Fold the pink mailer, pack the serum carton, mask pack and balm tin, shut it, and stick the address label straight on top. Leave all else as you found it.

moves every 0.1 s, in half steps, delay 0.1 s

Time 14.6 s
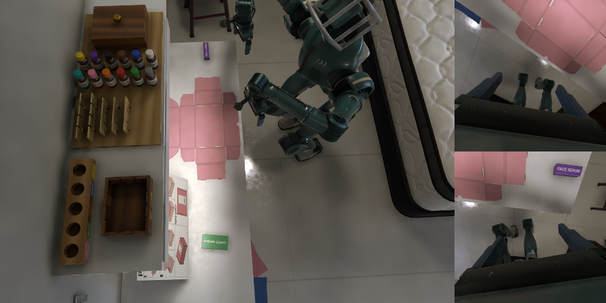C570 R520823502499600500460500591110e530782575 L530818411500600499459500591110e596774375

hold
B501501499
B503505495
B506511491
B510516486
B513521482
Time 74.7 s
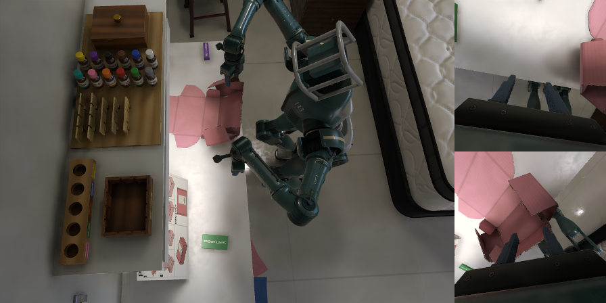C570 R510826454501599489563508577050e540772528 L512840360491600500496500600060e567783304

R522504493491552489500
R521502492491552489495
R521502492491554492500
R522504493491554492500e523492513
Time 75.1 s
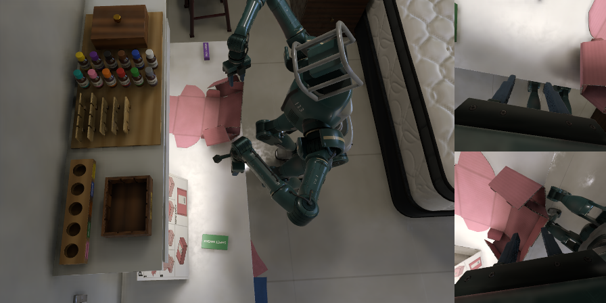C570 R514827452502598482585508552045e543771531 L512840360491600500496500600060e567783304

R522504493490552491500e523492513
R520502493490552491496e523494513
R520502493490552491500
R520502493492546490500
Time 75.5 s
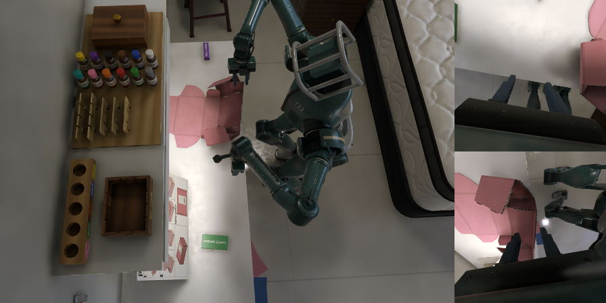C570 R519828451499596474599504510041e548770534 L512840360491600500496500600060e567783304

R513502495495530493500 L500500500
hold
R500500500500504500500
hold
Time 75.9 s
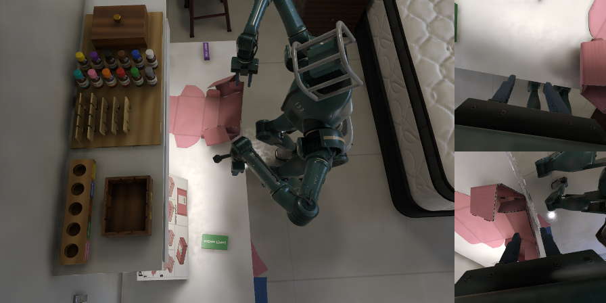C570 R521828450498596471600500492041e550769535 L512840360491600500496500600060e567783304

hold
hold
R500528492500500500493
R499556483
R499570480e471502479
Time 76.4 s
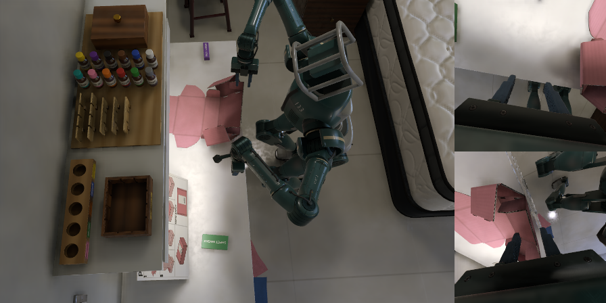C570 R521830450497596471600500491041e550769535 L512840360491600500496500600060e567783304

R498564482500498500493e472500477
R499540489
R501514496500500500496
hold
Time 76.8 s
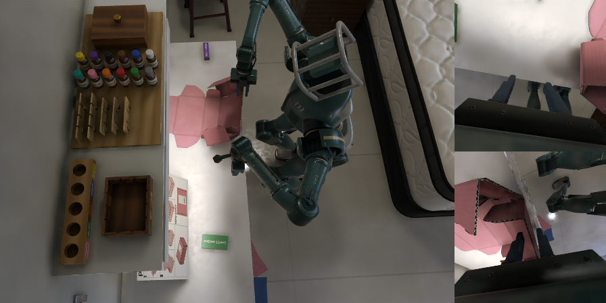C570 R521842446498596471600500492027e544770531 L512840360491600500496500600060e567783304

R500498500499500501493
hold
R500500500500500500494
R500500500
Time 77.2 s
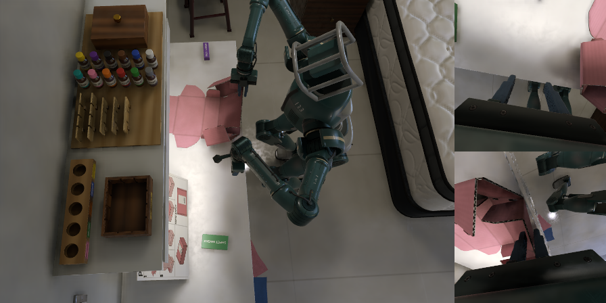C570 R521842446497596471600500492015e544770531 L512840360491600500496500600060e567783304

R500500500500500500497
hold
R500500500500500500497
hold
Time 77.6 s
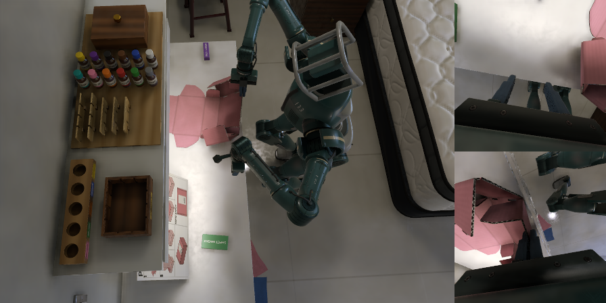C570 R521842446498596471600500492003e544770531 L512840360491600500496500600060e567783304

hold
R496506496500498500504
R492512490
R489520485500496500500
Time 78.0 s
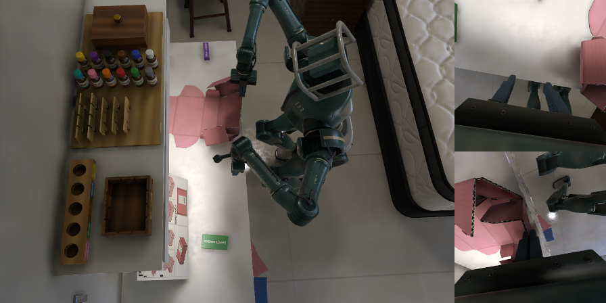C570 R521843445498596471600500493003e544770530 L512840360491600500496500600060e567783304

R486526482500494500500
R483530480500492500500
R479534478500492500500
R476536478500492500500
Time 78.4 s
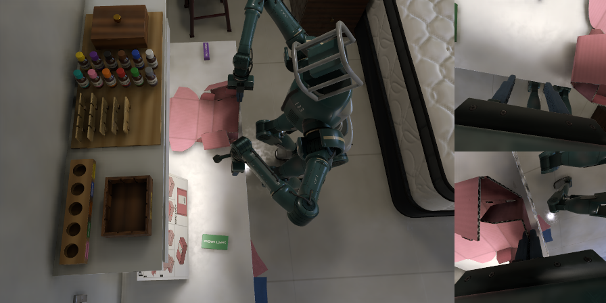C570 R518848442499596471600500496003e539771526 L512840360491600500496500600060e567783304

R473536479500492500500
R473536479500492500500
R474536481500492500500e470514470
R478534485500494500500
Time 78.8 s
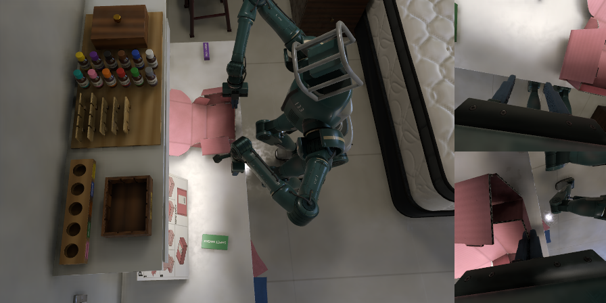C570 R512856437501596471600500503003e532774520 L512840360491600500496500600060e567783304

R484532488500496500500
R493528493
R497522497
R501516501
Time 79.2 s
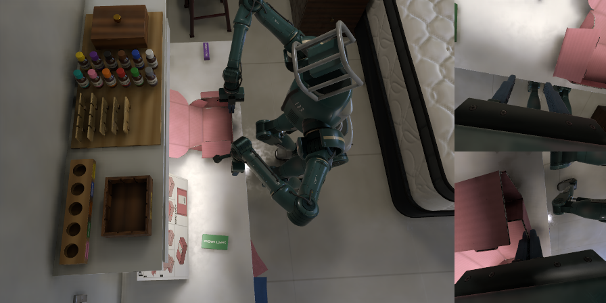C570 R509862435501596471600501506003e527777516 L512840360491600500496500600060e567783304

R501512501
hold
R500504500
hold
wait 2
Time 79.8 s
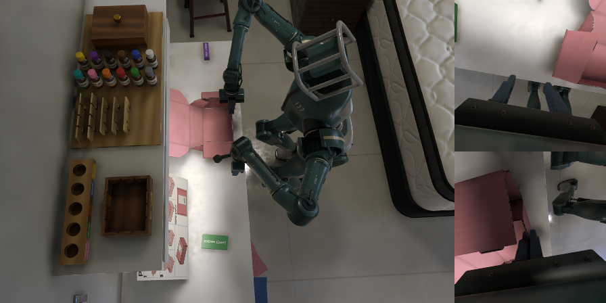C570 R509864435501596471600501506003e526778515 L512840360491600500496500600060e567783304

L470506524501500493493
L440510548501500484485
L425512562501500482500
L426512560502498483488
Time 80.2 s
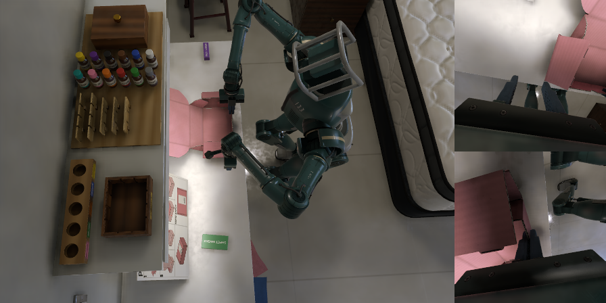C570 R509864435501596471600501506003e526778515 L504841366498600500496500600045e559780309

L428512559501498484500
L426512560501500484492
L428512559502498483500
L428512559502498483493e432520595
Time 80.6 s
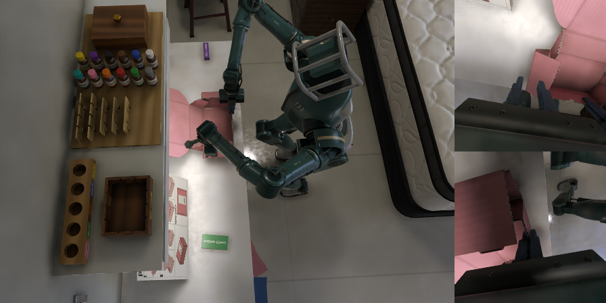C570 R509864435501596471600501506003e526778515 L489844379511599500495500600030e541780326

L432512557501498484500
L436510553501500487500
L458506535502500491500
L482504514
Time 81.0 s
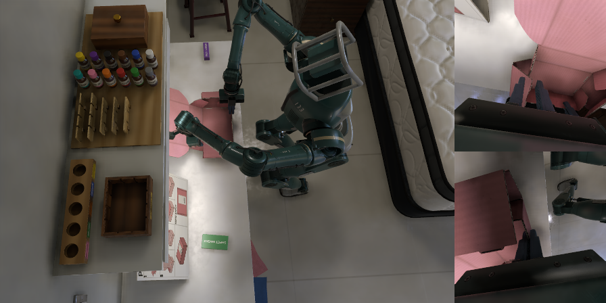C570 R509864435501596471600501506003e526778515 L475846390522598501494500600023e527786347

L496500502500500500500
hold
hold
hold
L497530497499500504500
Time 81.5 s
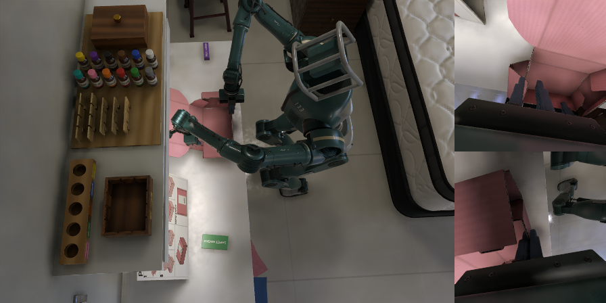C570 R509864435501596471600501506003e526778515 L474846391523597502494500600023e525788350

L496560496499500507500
L501574496e498522485
L507566498500498503500e498518487
L513560501e497518489
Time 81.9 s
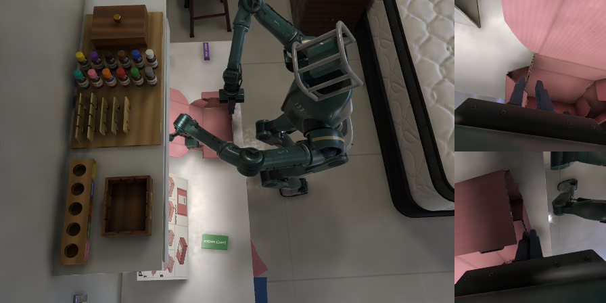C570 R509864435501596471600501506003e526778515 L474856390520598501495500600023e525791348

L513554501500500500495
L516540501
L517528502500500500497
L510512501
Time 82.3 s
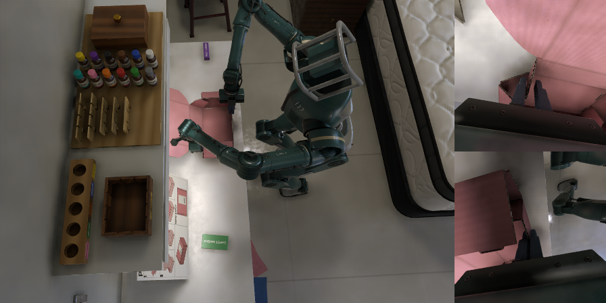C570 R509864435501596471600501506003e526778515 L477867390520598501494500600018e524795346

hold
L500500500
L500500500500500500495
hold
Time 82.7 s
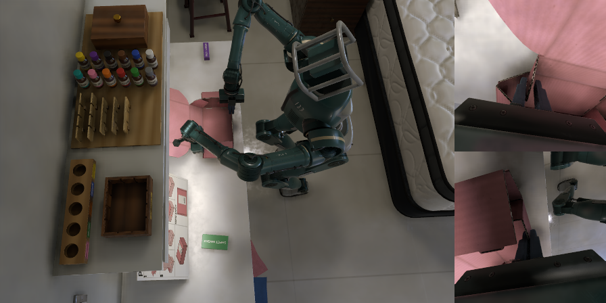C570 R509864435501596471600501506003e526778515 L478869390519598501494500600016e525795345

L500500500500500500497
hold
L500500500500500500497
hold
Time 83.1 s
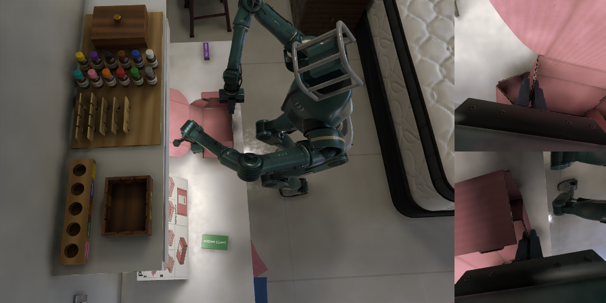C570 R509864435501596471600501506003e526778515 L478869390519598501494500600006e525795345

hold
hold
L499500507489490498500
L499500510477480495500
L498502511470476494500
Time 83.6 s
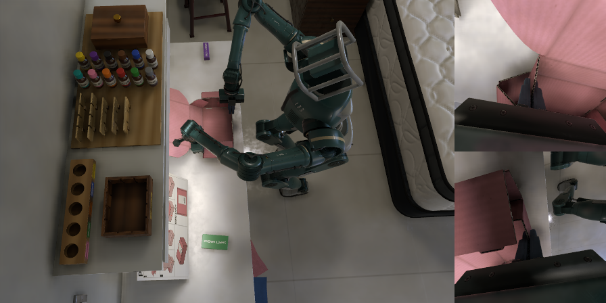C570 R509864435501596471600501506003e526778515 L478869390520598498492504600003e524795347

L498502511469474496500
L498504511470476500500
L499504510475480504500
L503504506484486518500
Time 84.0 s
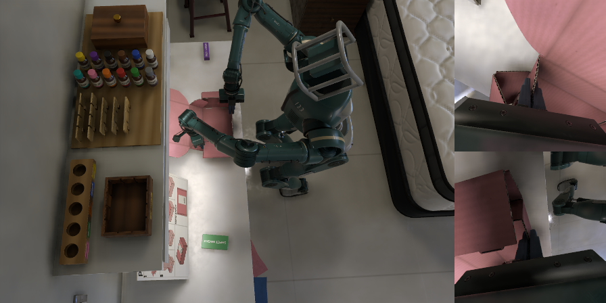C570 R509864435501596471600501506003e526778515 L477869393524595479475526593003e521795359

L509504502493494531500
L510504501500500538500e518462454
L508504500503504535500
L508504497510512531500
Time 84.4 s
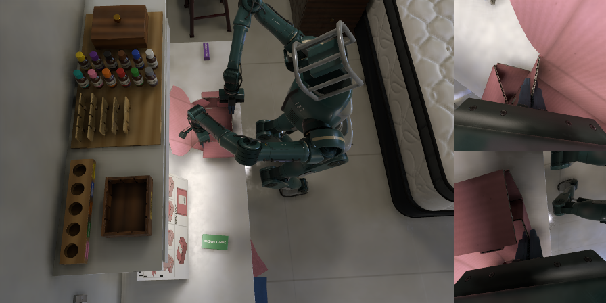C570 R509864435501596471600501506003e526778515 L479870393506596473465527590003e523790357

L507504493515520525500
L505504491518528519500
L504504490520530513500
L504504490519530512500
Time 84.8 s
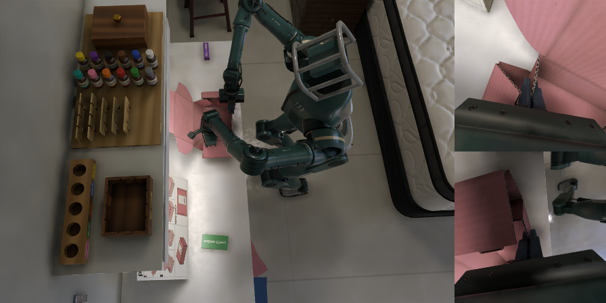C570 R509864435501596471600501506003e526778515 L481870392484597483474513596003e528785345

L504506490513526515500
L504508493508518524500
L505510494501508531500e514508467
L506514497498502538500e506514478
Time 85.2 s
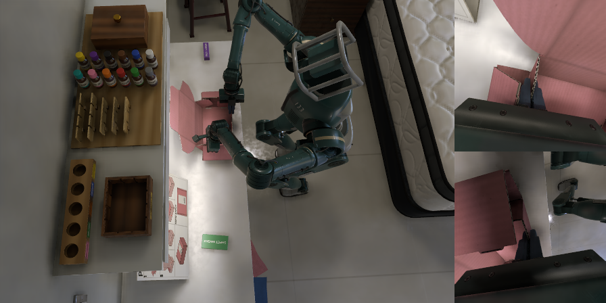C570 R509864435501596471600501506003e526778515 L482870391472596496492501600003e533785334

L506514497496500540500
L506514497497500536500e495526490
L503514497499498528500e492540485
L501512496500498521500e494534489
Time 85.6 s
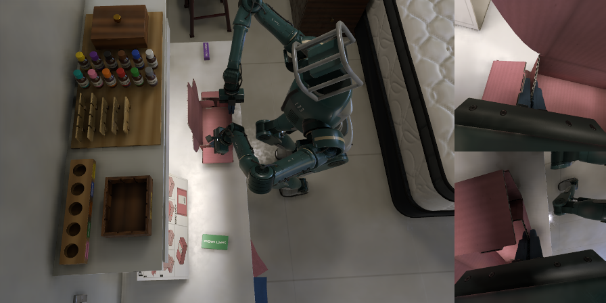C570 R509864435501596470600501505003e526778515 L484872391444583497495500600003e534788331

L500510497498498514500e493524499
L498508496499498507500e497510497
hold
hold
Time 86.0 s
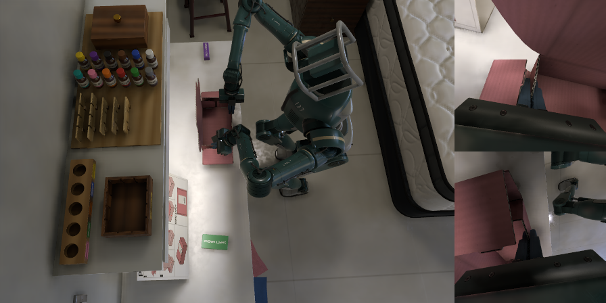C570 R509864435500596470600501505003e526778515 L484873391436577497494500600003e533792330

R503502500500498497523
hold
hold
R497500500501500499500
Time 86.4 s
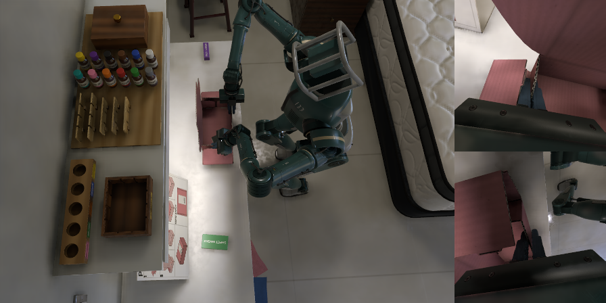C570 R510865435501596470600500506013e526778515 L484873391436577497494500600003e533792330

hold
hold
R500494500
R503464506
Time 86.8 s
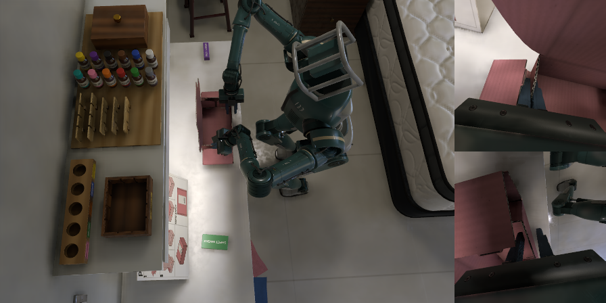C570 R509865435502596471600500506026e526778515 L484873391436577497494500600003e533792330

R503432511
R505416515e537470531
R502420518499496501503e538474529
R495438523498484509500
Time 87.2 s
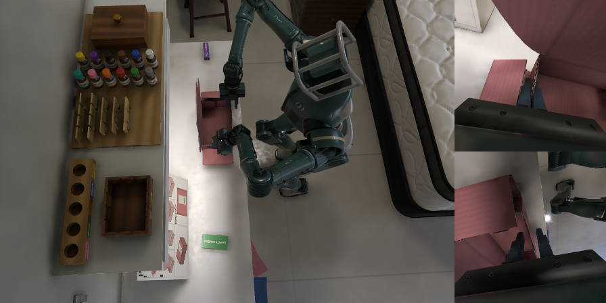C570 R510853437502596471600500506026e531775520 L484873391436577497494500600003e533792330

R486460530497474516506
R479476538495464523500
R478486542494456527503
R477492544493454529500
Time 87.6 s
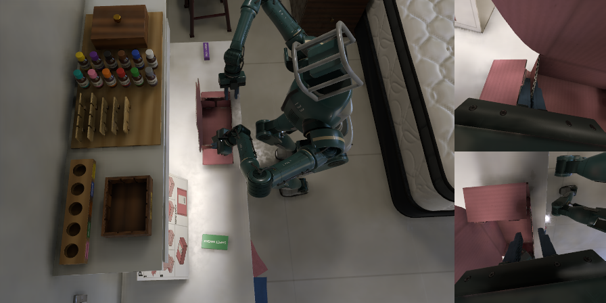C570 R508843443497595468597511523032e538775529 L484873391436577497494500600003e533792330

R475492542493454529503
R475492542493454529500
R475494542493452529504e532540545
R472498542493452529500e533538541
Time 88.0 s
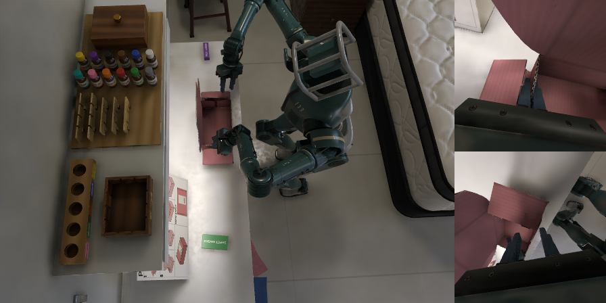C570 R503841452489591461579532552038e544784540 L484873391436577497494500600003e533792329

R471504541493454531503
R468510541493454531500
R465514541493452529503
R464518540493452529500
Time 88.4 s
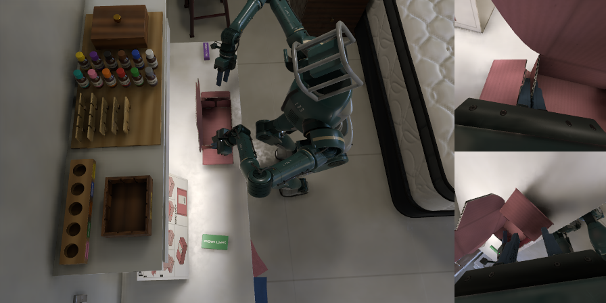C570 R497841461484586451548550572045e550793548 L484873391436577497494500600003e533792329

R464520540494454530504
R467520540494456530500
R469518537494458527500
R478512524495472517500
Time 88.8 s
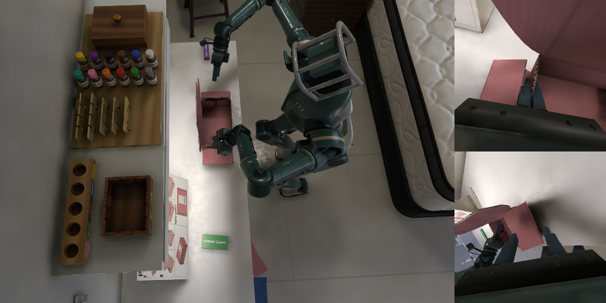C570 R490845470485580442511560579052e554801552 L484873391436577497494500600003e533792329

R490506508499488507500
R497502500500496503500
hold
R499500501
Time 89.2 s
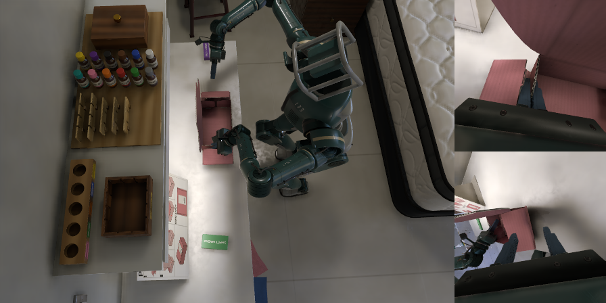C570 R487847473486578438495562579052e554803552 L484873391436577497494500600003e533792329

hold
R500500500
hold
R498504496
R496526478493500499500e488502495
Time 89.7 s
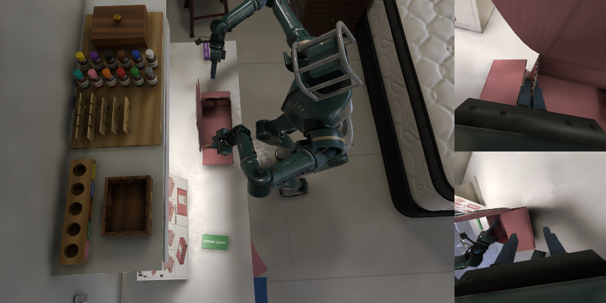C570 R487847473486578438495562579052e554803552 L484873391436577497494500600003e533792329

R494550456484500499500e477510490
R493562445480500498500e471518487
R494558444482500499506e467520483
R497540438e464508478
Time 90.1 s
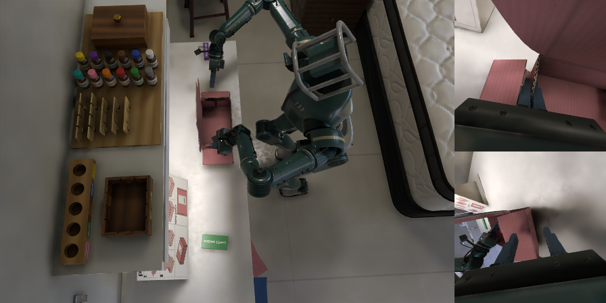C570 R486857464487571430496570572052e550805551 L484873391436577496494500600003e533792330

R501520433497502500515
R504500433507502501500
R504488433516500501506
R503488435524500500500
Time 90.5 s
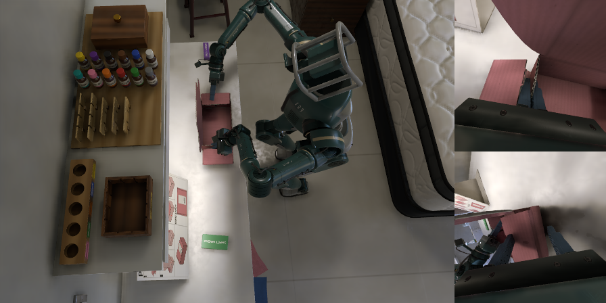C570 R486860450487571431496569572072e542804545 L484873391436577496494500600003e533792329

R503498443530500503500 L497508497
R501506463533502508500
R498514485535506512492
R496516496536508517500e476448446
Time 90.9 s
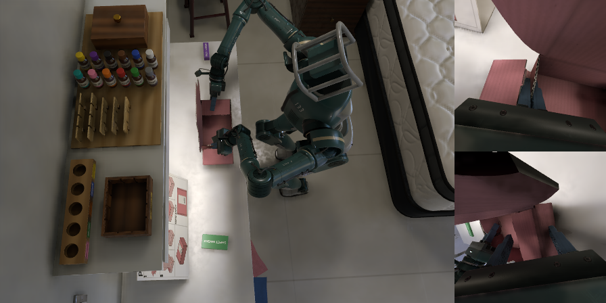C570 R486860441483584448494551586073e532792532 L484873391436577496494500600003e533792330

R494518497535508518488e476466452
R496520496533506517500e475474445 L497508500
R496522496533504517490e476476440
R496522499533502517490e475492445
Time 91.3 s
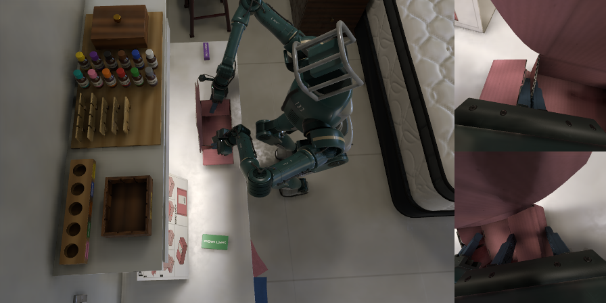C570 R486863441471591471494529596061e527783521 L484873391436577495493500600003e533792330

R496522499532502518493e473502446
R494522503531500517496
R494522503532498515497
R496518513535500512500
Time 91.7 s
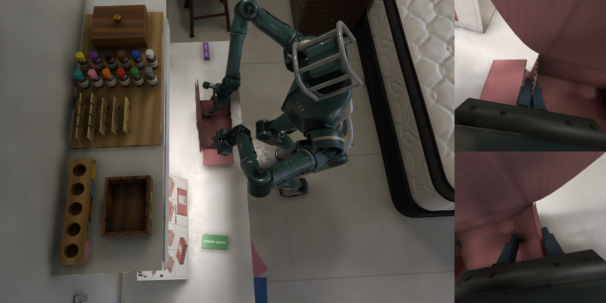C570 R484867442457590497493500600047e522780509 L484873391436577496493500600003e533792330

R498512517532500510474
R499508516520500508500
R500508508506498503490e494510503
R500510500491498498480
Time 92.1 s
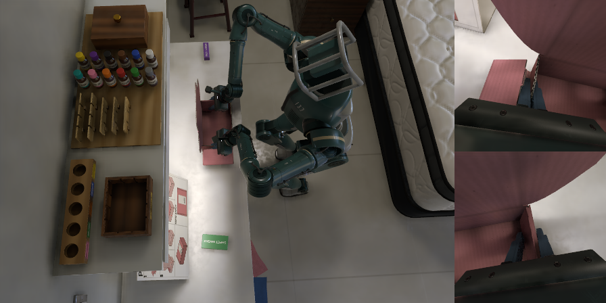C570 R484868446450585514495481598023e520778499 L484873391436577495493500600003e533792330

R501512496484500497490
R501510496479500497490
R503510494479500497492
R503510497480500498493
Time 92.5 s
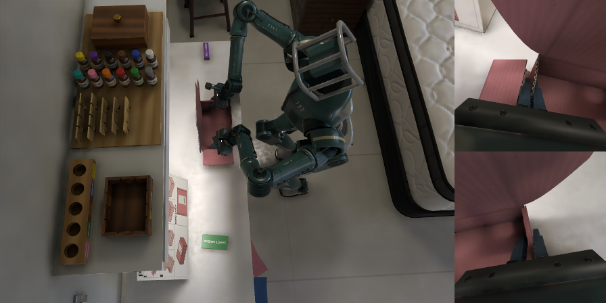C570 R484868446451587505494491599014e521781506 L484873390436577495493500600003e533792330

R501508499483500498495
R500508500491502498500
hold
hold
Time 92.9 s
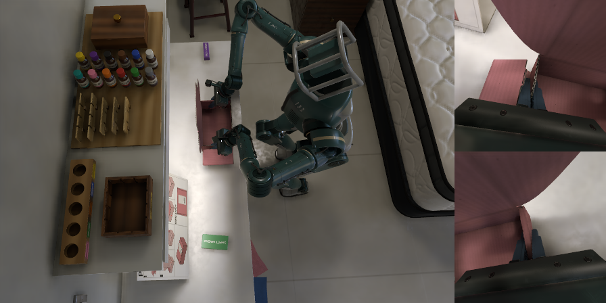C570 R484868446451587496494501600009e522783512 L484873390436577495493500600003e533792330

hold
R500516500503500500500
R499524501509502502500
R499534501507504501500
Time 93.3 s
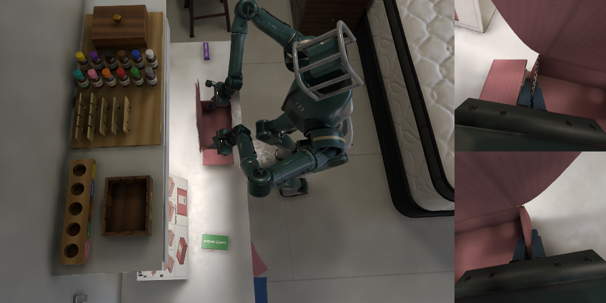C570 R484868446450587498494499600009e522782511 L484873390436577495493500600003e533792330

R499542501506504500508e482532487
R500552503e480542490
R500556503506504497508e480542490
R499538501e485530489
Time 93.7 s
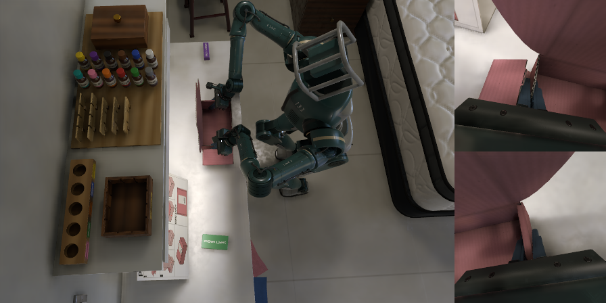C570 R484872446449586499495498600010e520786511 L484873391436577496493500600003e533792330

R499538501
R499538501
R499538501
hold
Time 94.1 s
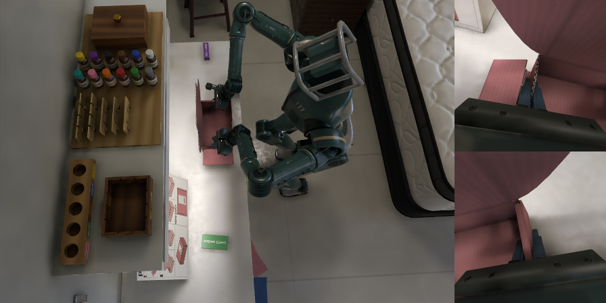C570 R484873446451587499495499600010e520788511 L484873391436577495493500600003e533792330

hold
hold
hold
hold
